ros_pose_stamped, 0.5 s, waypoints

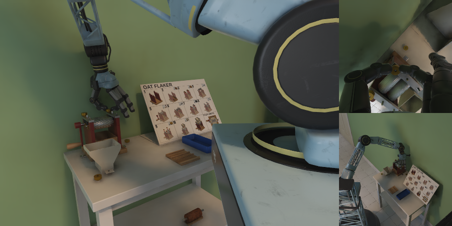R 573 -634 965, -3 -20 -98, -98 18 -1, 15, tips 0 -20 157, 30 95 177, 0 18 159, -30 95 176. Base. Camera 216 295 1155, 9 -97 -22, -100 -9 -4
pose: {position: {x: 0.5726, y: -0.6344, z: 0.9647}, orientation: {x: 0.638, y: -0.764, z: 0.069, w: 0.075}}
gripper: {position: 0.0147}
thumb: {thumb_x: 0.0000, thumb_y: -0.0198, thumb_z: 0.1567}
index: {index_x: 0.0303, index_y: 0.0947, index_z: 0.1766}
middle: {middle_x: 0.0000, middle_y: 0.0182, middle_z: 0.1593}
ring: {ring_x: -0.0303, ring_y: 0.0952, ring_z: 0.1763}
base: {forward: 0.0000, left: 0.0000, turn_left: 0.000}

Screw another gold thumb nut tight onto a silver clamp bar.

pose: {position: {x: 0.5721, y: -0.6369, z: 0.9649}, orientation: {x: 0.638, y: -0.763, z: 0.068, w: 0.076}}
gripper: {position: 0.0001}
thumb: {thumb_x: 0.0000, thumb_y: -0.0026, thumb_z: 0.1477}
index: {index_x: 0.0303, index_y: 0.0946, index_z: 0.1766}
middle: {middle_x: 0.0000, middle_y: -0.0084, middle_z: 0.1431}
ring: {ring_x: -0.0303, ring_y: 0.0948, ring_z: 0.1764}
base: {forward: 0.0000, left: 0.0000, turn_left: 0.001}
